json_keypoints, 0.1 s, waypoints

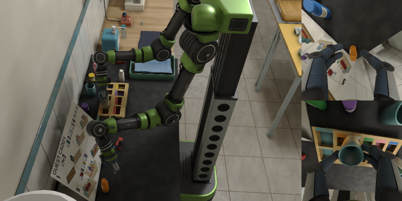R 541 10 124, 2 0 -100, 24 -97 0, 48, tips 0 -36 145, 12 30 147, -12 29 146. L 432 478 147, 0 0 -100, -71 71 0, 43, tips 0 30 146, 12 -29 147, -12 -30 147. Base. Camera 234 1195 1416, 2 -67 -74, -100 -5 2
{"right": {"points": [539.3, 9.7, 244.0, 533.1, 43.1, 124.0, 549.4, -23.0, 124.1], "thumb": [0.0, -35.8, 145.1], "index": [11.5, 29.6, 146.6], "middle": [-11.5, 29.3, 146.4]}, "left": {"points": [432.6, 478.6, 266.7, 410.3, 500.1, 146.6, 454.6, 455.8, 146.8], "thumb": [0.0, 30.4, 145.6], "index": [11.5, -29.2, 146.6], "middle": [-11.5, -29.5, 146.6]}, "base": [0.0, 0.0, 0.000]}

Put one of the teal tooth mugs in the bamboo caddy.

{"right": {"points": [537.0, 54.7, 239.0, 531.8, 80.6, 119.0, 545.9, 29.3, 119.1], "thumb": [0.0, -24.3, 143.2], "index": [11.5, 19.9, 144.7], "middle": [-11.5, 20.6, 144.5]}, "left": {"points": [431.6, 477.4, 267.1, 410.5, 499.2, 146.9, 454.2, 455.6, 147.2], "thumb": [0.0, 29.7, 145.6], "index": [11.5, -27.7, 146.7], "middle": [-11.5, -28.9, 146.5]}, "base": [-0.2, -0.3, 0.000]}
